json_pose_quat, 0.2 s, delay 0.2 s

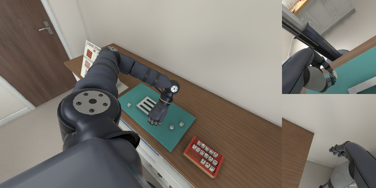R 485 -198 471, 0 0 -100, 100 0 0, 96, tips 15 -12 123, 21 106 124, 4 106 125, -13 107 122, -28 104 102. L 318 316 72, -3 -1 -100, 95 31 -3, 2, tips 15 -34 124, 16 -58 126, 7 -44 66, -10 -42 59, -22 -41 54. Base. Head 59 47. Camera 91 69 651, 35 58 -73, 85 -52 0
{"right": {"position": [0.485, -0.198, 0.471], "rotation": [0.000, 0.708, 0.707, 0.000], "gripper": 0.096, "thumb": [0.015, -0.012, 0.123], "index": [0.021, 0.106, 0.124], "middle": [0.004, 0.106, 0.125], "ring": [-0.013, 0.107, 0.122], "little": [-0.028, 0.104, 0.102]}, "left": {"position": [0.318, 0.316, 0.072], "rotation": [0.008, -0.587, -0.809, 0.014], "gripper": 0.002, "thumb": [0.015, -0.034, 0.124], "index": [0.016, -0.058, 0.126], "middle": [0.007, -0.044, 0.066], "ring": [-0.010, -0.042, 0.059], "little": [-0.022, -0.041, 0.054]}, "base": [0.000, 0.000, 0.000], "head": [1.025, 0.823]}

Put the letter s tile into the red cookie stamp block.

{"right": {"position": [0.486, -0.199, 0.471]}, "left": {"position": [0.352, 0.219, 0.084], "rotation": [0.010, -0.590, -0.807, 0.015], "gripper": 0.000, "thumb": [0.017, -0.046, 0.121], "index": [0.018, -0.046, 0.121], "middle": [0.007, -0.045, 0.063], "ring": [-0.011, -0.043, 0.056], "little": [-0.022, -0.041, 0.052]}, "head": [1.024, 0.823]}
